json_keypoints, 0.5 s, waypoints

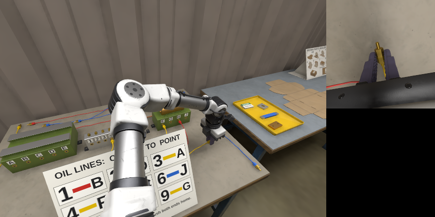R 613 -429 58, 2 -11 -99, -100 -9 -1, 15. Base. Camera 250 -32 631, 74 -30 -61, -37 -93 0
{"arm": {"points": [610.5, -415.8, 177.4, 629.9, -427.4, 58.2, 595.3, -430.6, 58.0]}, "base": [0.0, 0.0, 0.000]}

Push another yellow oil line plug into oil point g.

{"arm": {"points": [643.0, -389.7, 233.6, 659.6, -394.8, 114.4, 643.1, -406.2, 114.3]}}
